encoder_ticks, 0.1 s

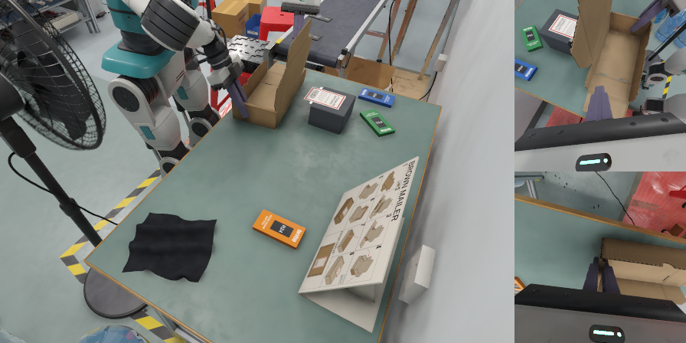R joints 76 26 -126 121 29 -75 -59, 370 -118 758, 44 -3 -90, 7 100 0, 9. L joints 67 62 -91 102 101 -47 -41, 446 189 833, 10 -54 -83, -94 -33 10, 0. Torso joints 393. Base. Camera 664 -867 1390, -21 62 -75, 95 33 0
2911,2347,612,3427,2376,1193,1381,9,2807,2751,1007,3204,3202,1518,1583,0,393,0,0,2048

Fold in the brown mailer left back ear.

2909,2347,610,3422,2377,1199,1379,0,2835,2722,980,3166,3190,1514,1498,0,391,0,0,2048
